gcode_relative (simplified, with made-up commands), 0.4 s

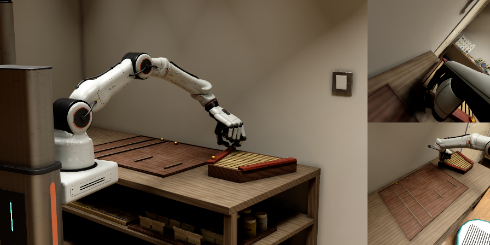R 784 -289 885, 1 0 -100, 4 -100 1, 2, tips 24 49 154, 26 81 156, 10 64 89, -14 61 80, -31 60 73. Base. Camera -1330 -1187 1414, 87 47 -18, 47 -88 0

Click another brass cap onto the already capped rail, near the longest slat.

G91 G1 X-0.1 Y0.0 Z-8.5 A0.0 B0.0 C0.0 S0.0
M100 (thumb) -1.5 -0.8 0.9
M100 (index) 0.0 -0.9 -1.1
